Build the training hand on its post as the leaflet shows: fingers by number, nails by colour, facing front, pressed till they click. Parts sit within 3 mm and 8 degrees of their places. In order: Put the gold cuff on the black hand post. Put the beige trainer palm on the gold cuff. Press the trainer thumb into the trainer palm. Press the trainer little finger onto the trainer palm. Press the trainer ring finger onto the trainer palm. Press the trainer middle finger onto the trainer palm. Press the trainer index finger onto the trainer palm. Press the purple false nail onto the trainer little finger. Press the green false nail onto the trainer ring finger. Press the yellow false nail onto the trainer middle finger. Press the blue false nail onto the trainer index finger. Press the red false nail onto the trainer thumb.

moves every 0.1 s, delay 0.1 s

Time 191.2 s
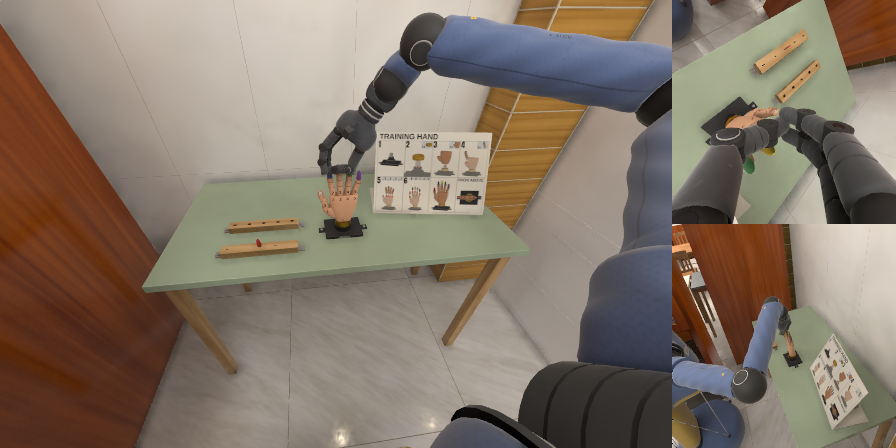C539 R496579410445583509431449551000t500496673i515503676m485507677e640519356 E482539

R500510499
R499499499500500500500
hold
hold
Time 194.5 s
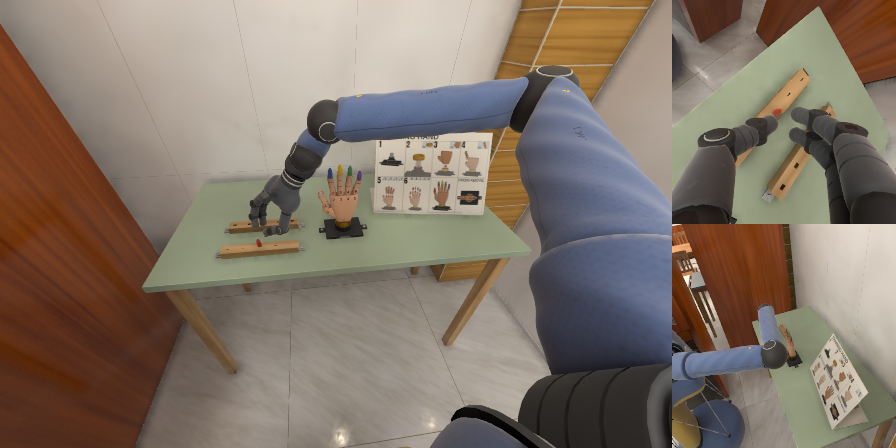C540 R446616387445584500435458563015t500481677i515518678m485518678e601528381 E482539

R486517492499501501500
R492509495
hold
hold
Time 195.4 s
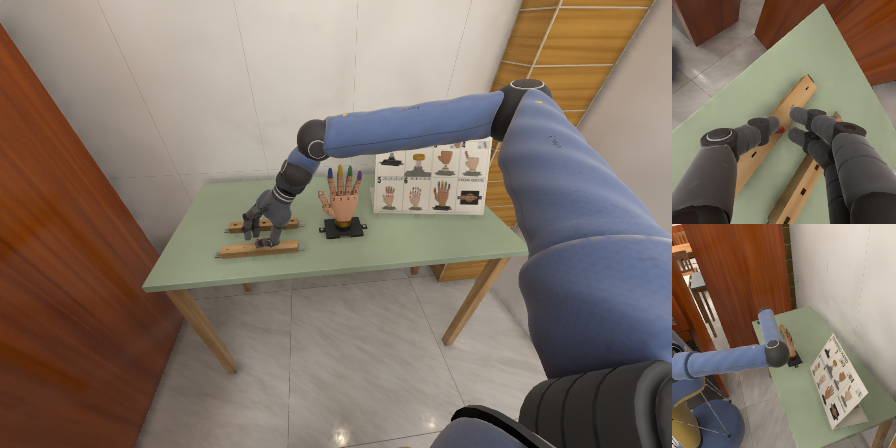C539 R441624385444583500436457564009t500484677i515515678m485515678e594534385 E482539

Rt500505500i500495500m500495500
Rt500505500i500495500m500495500
Ri500496500m500495500
R500499499t500511495i500492497m500492497
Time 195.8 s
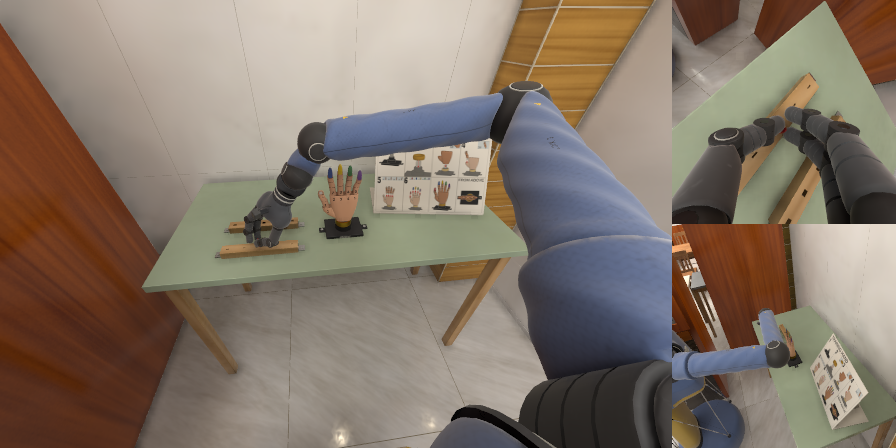C539 R441625385444583500436457564000t500490677i515509678m485510678e594535385 E482539

Rt500521488i500484492m500484492
Rt500529482i500479488m500477487
Rt500526484m500478488
Ri500481490m500478488
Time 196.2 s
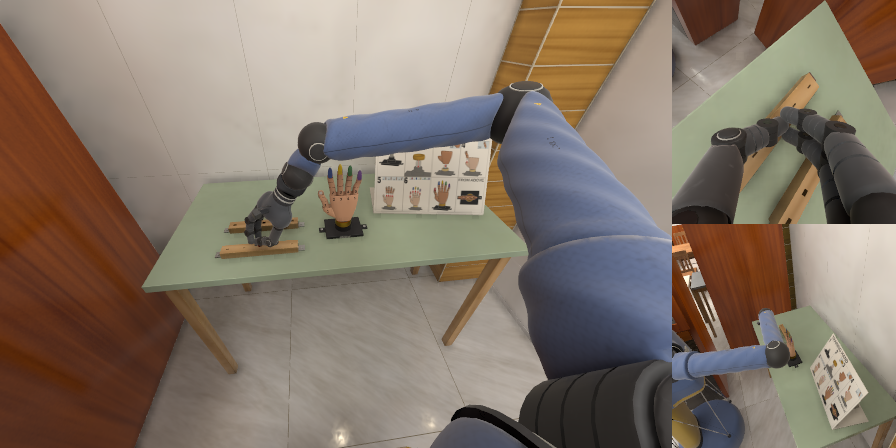C540 R441625385444583500436457564000t500495675i515504676m485508677e594535384 E482539

hold
hold
R506488502
R514477505501499500500e518487492
R525470509503499500500e527485488
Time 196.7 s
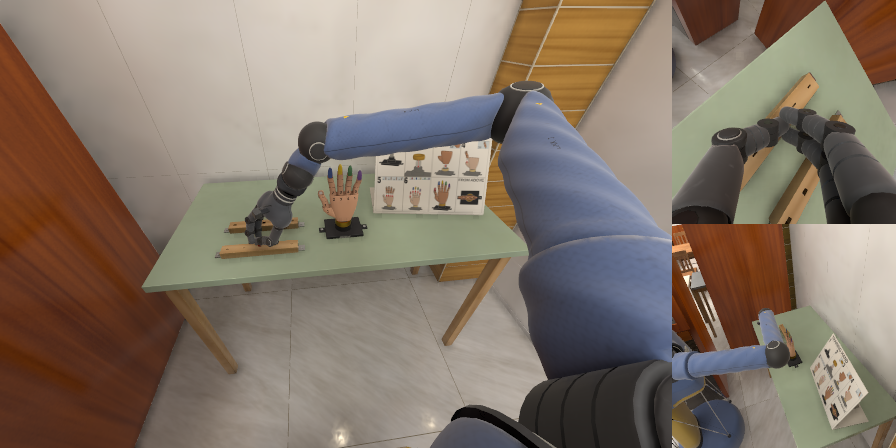C540 R442623386444583500436457564000t500496675i515503676m485507677e596534384 E482539

R532469513504498500500e535488485
R537469516504498500500e538489482
R539470516504498500500e539488479
R540469517504498500500
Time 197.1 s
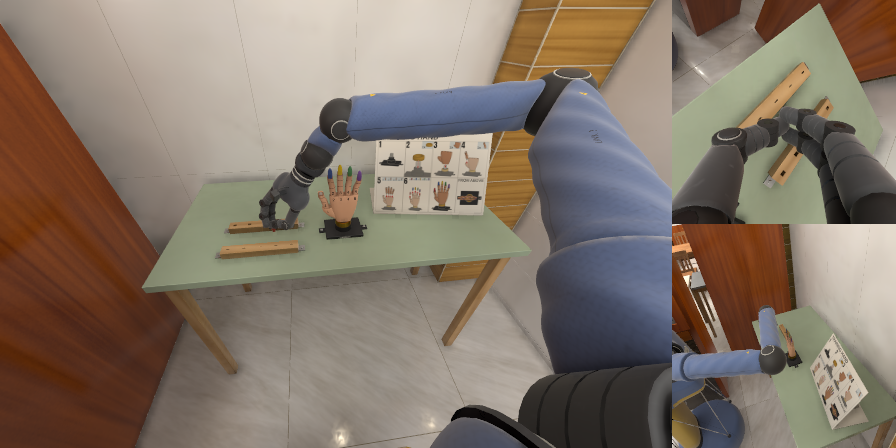C539 R455611391444583503435454560000t500496675i515503676m485507677e610528378 E482539

R540469517504498499500
R540470517504498499500
R538471516504498500500e532495478
R537474516503498499500e530495479
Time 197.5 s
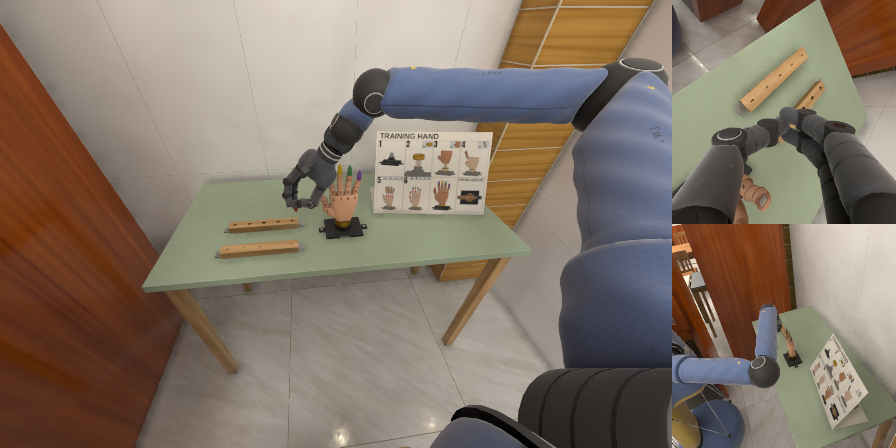C539 R473598399443582506434450555000t500496675i515503676m485507677e626524368 E482539

R533478515503498499500e525498482
R525487513m500477487e518501487
R517495511501500499500
R508499507
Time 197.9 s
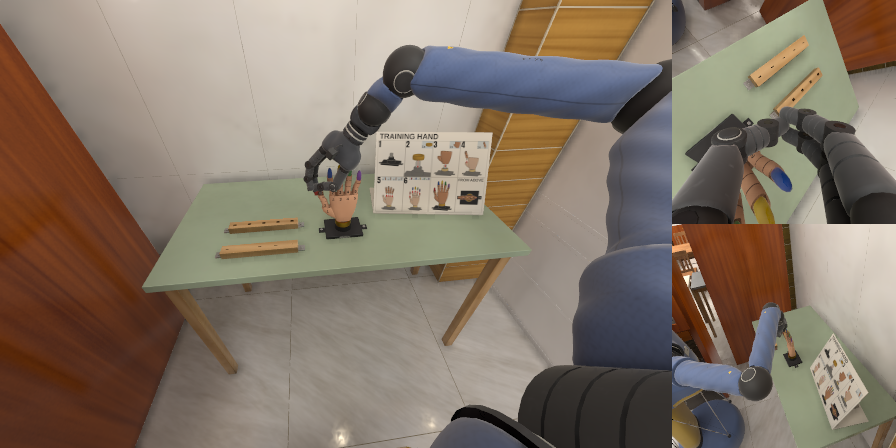C539 R487590406443582508432448552000t500496675i515503676m485507677e636523360 E482539

R502499502501500500500
hold
hold
hold
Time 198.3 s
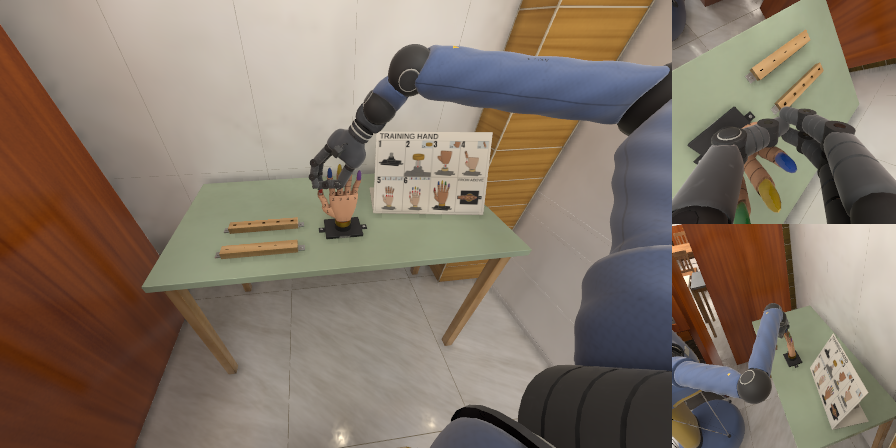C539 R489590408443582509432447551000t500496675i515503676m485507677e638523359 E482539

R499500501
R498501503500499500500
R498501502
R499501500
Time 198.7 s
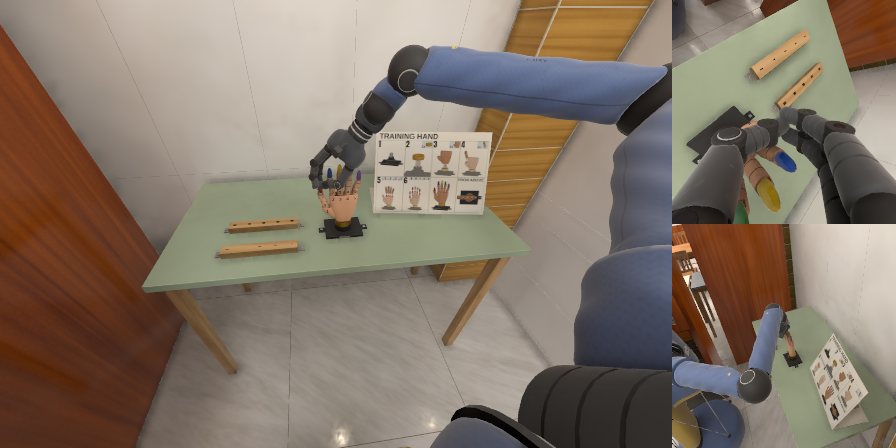C539 R489590409443582509432447551000t500496675i515503676m485507677e637524360 E482539

R500501499t500526484m500479489
R500501499
R499502499
R499504500
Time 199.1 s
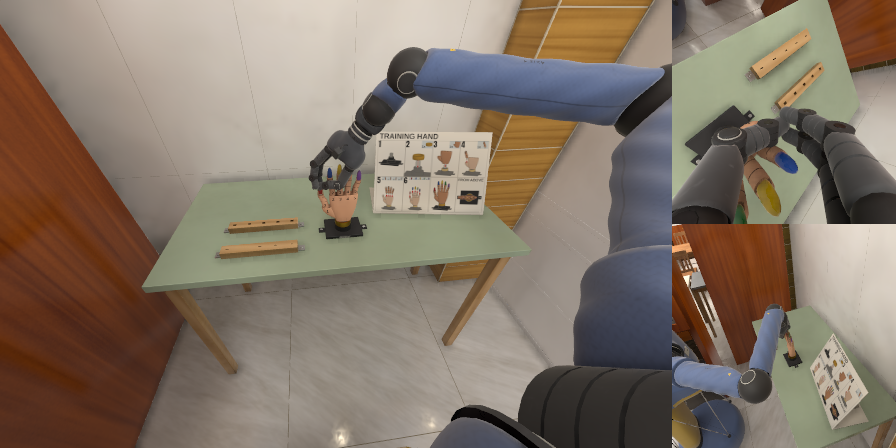C539 R489591409443582508432447551000t500496675i515503676m485507677e637524360 E482539

R499505500
R499504499
R499504499
R500505499
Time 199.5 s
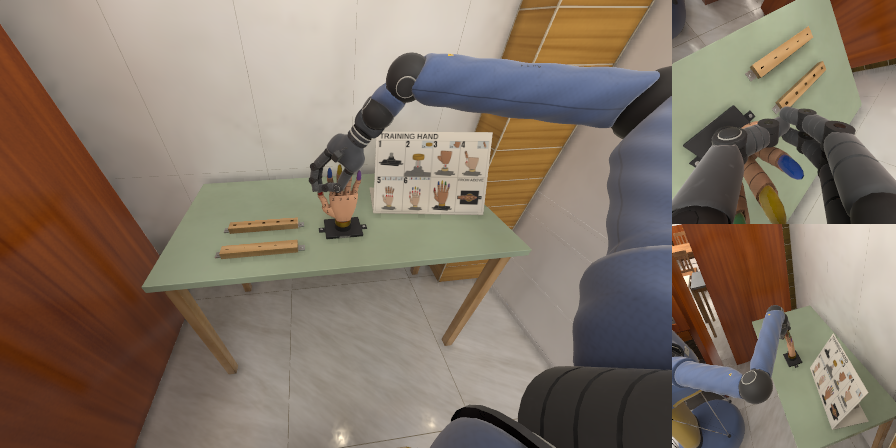C539 R489593409443582508432447551000t500496674i515504676m485508677e637525360 E482539

R500507499
R499509499
R499511499
R499499499500500500500
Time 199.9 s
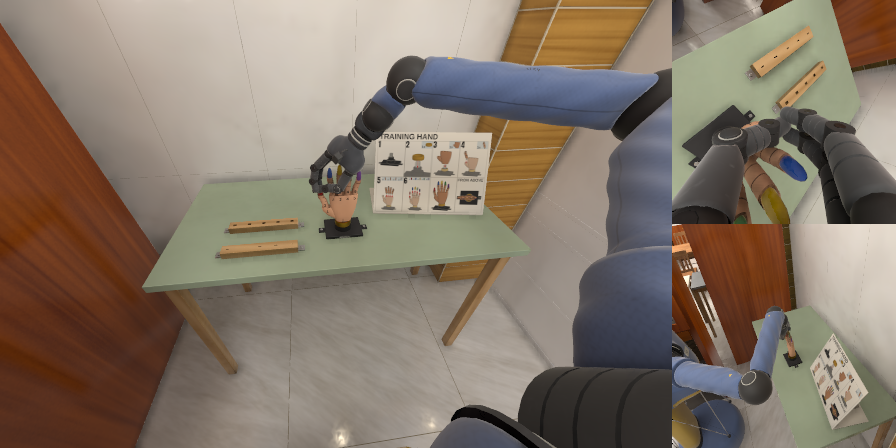C539 R489594410443581509432447550000t500498674i515504676m485509677e638526361 E482539

hold
hold
hold
hold
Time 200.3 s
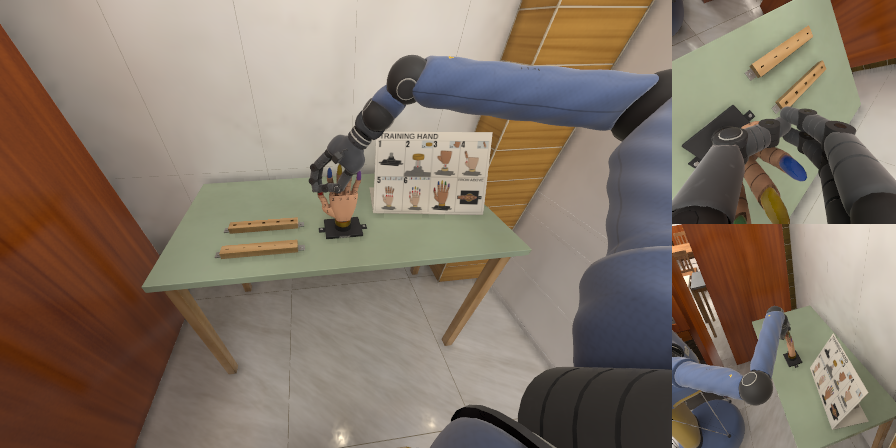C539 R489594410443581509432447550000t500498674i515504676m485509677e638526360 E482539

hold
R499498499
R499496499
hold
R499496498500500500500
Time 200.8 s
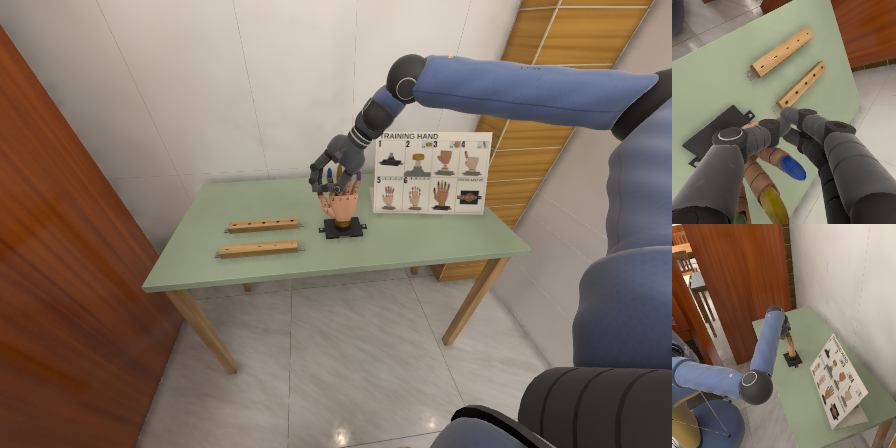C539 R489594409443582509432447550000t500497674i515504676m485508677e638526360 E482539

hold
hold
R499497499t500523485i500481490
R499498499t500511492i500493495m500489494
Rt500486500i500514500m500510499
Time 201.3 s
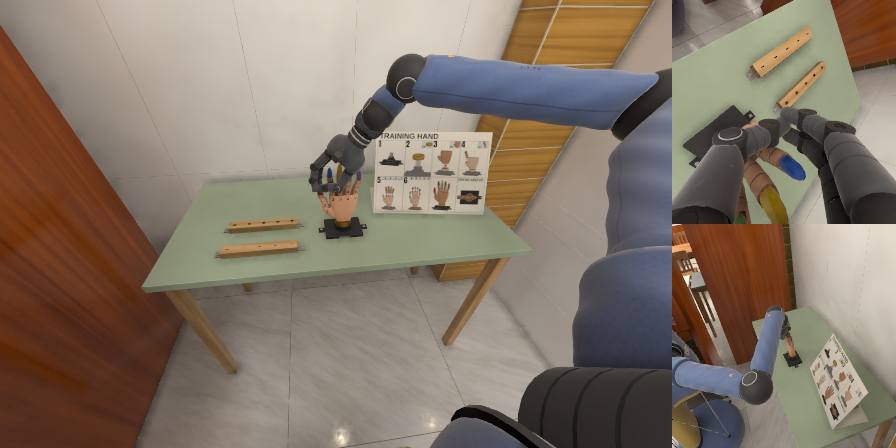C540 R489594409443582509432447551000t500497674i515504676m485508677e638526360 E482539

R499496498t500471502i500522501m500518500
R499484498t500471503i500529503m500528501
R498472498t500476502i500521502
R488463493t500490501i500512501m500512501e492482501
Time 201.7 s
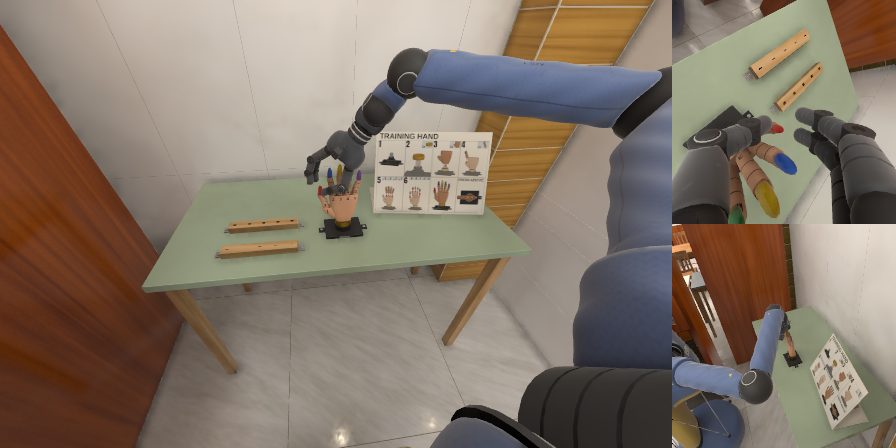C540 R489589409443581509432447550037t500469676i515528677m485529677e638525360 E482539

R476461487m500503501
R466463481
R461468479
R462472479e473479510
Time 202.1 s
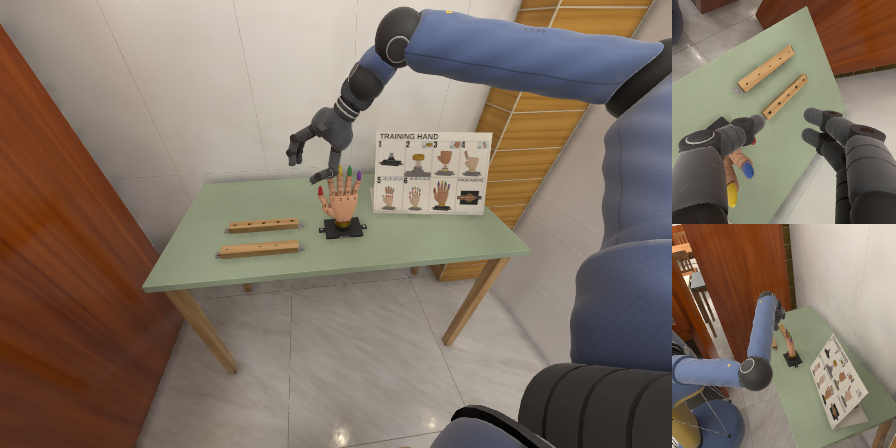C539 R478574404443582509432447551050t500463677i515535678m485536678e631517362 E482539

R465476481
R472480484
R479485487
R489492492
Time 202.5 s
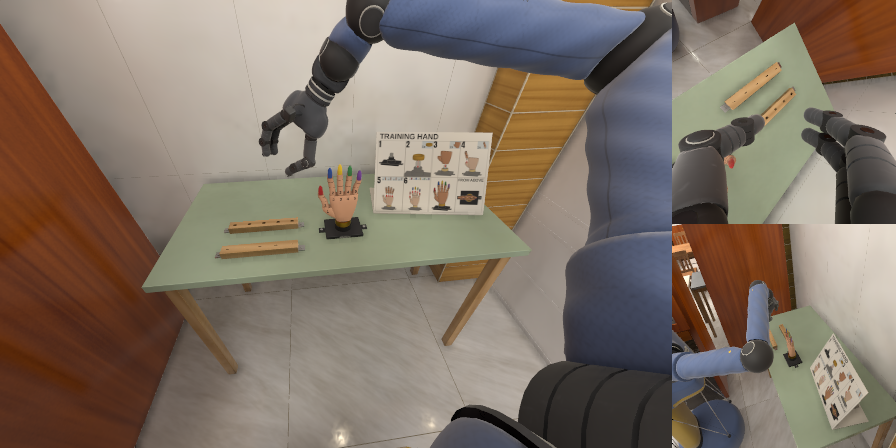C539 R465565397443582509432447551050t500463677i515535678m485536679e619508367 E482539

R496497497
hold
hold
hold
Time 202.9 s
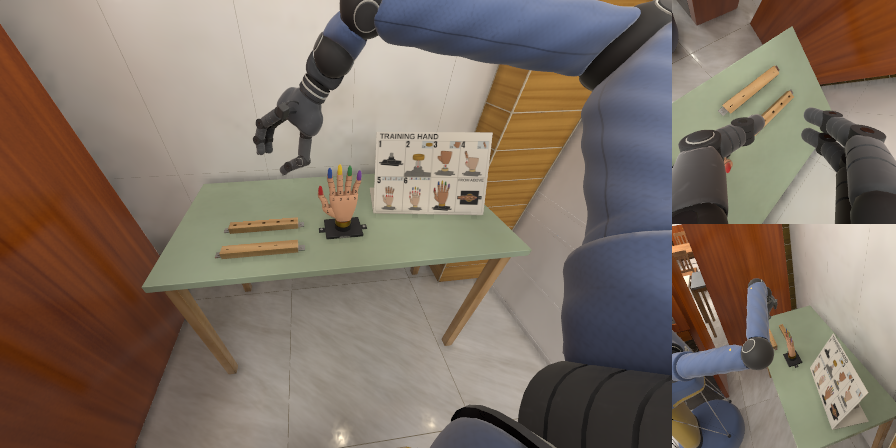C539 R463564395443582509432447550050t500463677i515535678m485536679e617507367 E482539

hold
hold
hold
hold
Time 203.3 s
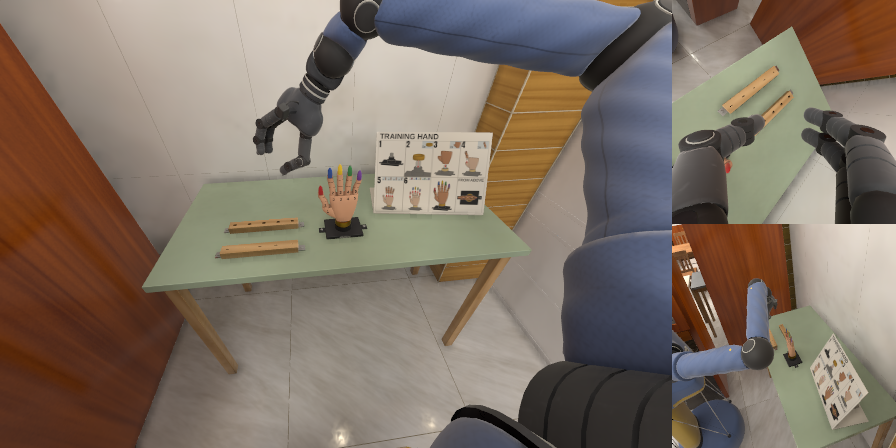C539 R463564395443582509432447550050t500463677i515535678m485536679e617507367 E482539

hold
hold
hold
hold
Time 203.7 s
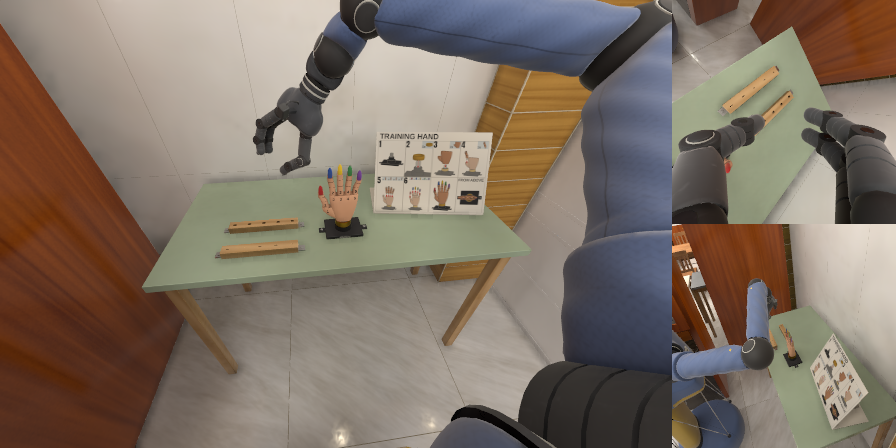C539 R463564395443582509432447550050t500463677i515535678m485536679e617507367 E482539

done
